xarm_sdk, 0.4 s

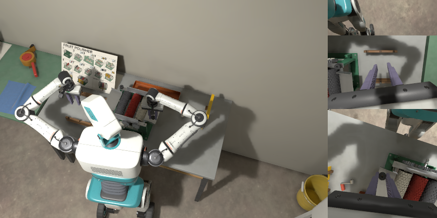R 384 -166 166, 1 0 -100, 0 100 0, 25. L 385 334 213, 0 0 -100, 0 100 0, 36. Base. Camera -559 -346 1832, 52 6 -85, 15 -99 2
right.set_servo_cartesian([383.6, -165.6, 166.3, -179.8, 0.3, -179.8])
right.set_gripper_position(168)
left.set_servo_cartesian([384.6, 334.3, 212.7, 179.9, -0.1, 180.0])
left.set_gripper_position(238)
base.move(0.0, 0.0, 0.0)

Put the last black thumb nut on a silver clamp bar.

right.set_servo_cartesian([353.0, -129.5, 173.9, -180.1, 0.0, -164.7])
right.set_gripper_position(0)
base.move(-0.1, 0.0, 0.0)
